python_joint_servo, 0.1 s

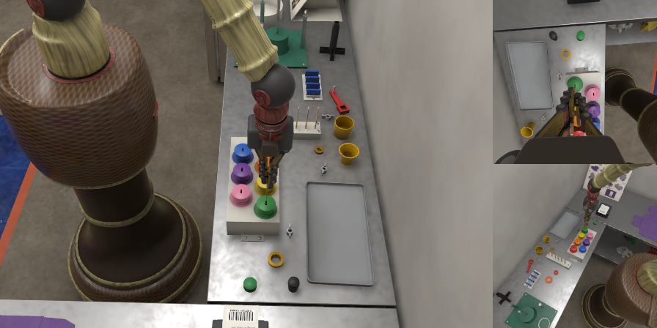R joints 32 21 33 90 0 37 60, 511 -303 209, 0 0 -100, -100 4 1, 1. Torso joints 358. Camera 474 -974 1093, -1 62 -78, 100 1 0
arm.servo_j([0.563, 0.360, 0.582, 1.563, -0.001, 0.637, 1.051])
arm.gripper.move(0.001)
torso.move(0.358)

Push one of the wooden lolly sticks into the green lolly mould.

arm.servo_j([0.564, 0.363, 0.589, 1.564, 0.001, 0.618, 1.047])
arm.gripper.move(0.000)
